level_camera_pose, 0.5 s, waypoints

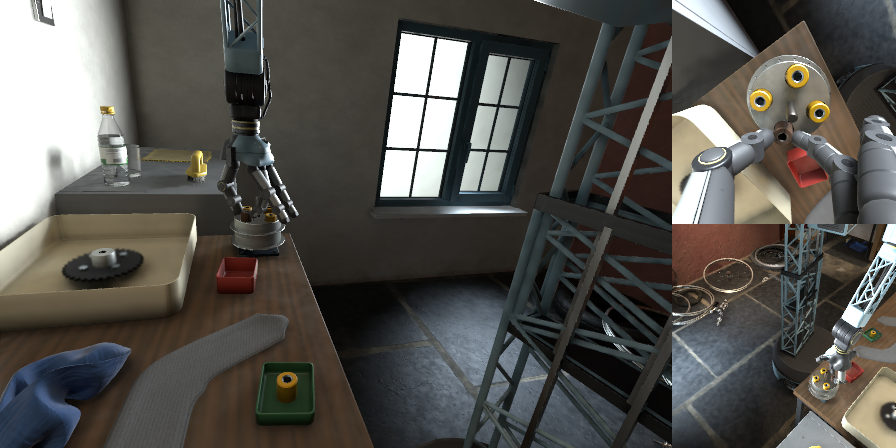R -193 276 798, 0 100 0, 94 0 -35, 22, tips 0 -26 176, 30 109 169, 0 20 178, -30 117 164. Base. Camera 400, 3 35 94, 100 -8 0
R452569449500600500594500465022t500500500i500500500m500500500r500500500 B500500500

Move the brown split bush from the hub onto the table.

R458553439500600500598500479007t500508497i500499500m500489497r500487509
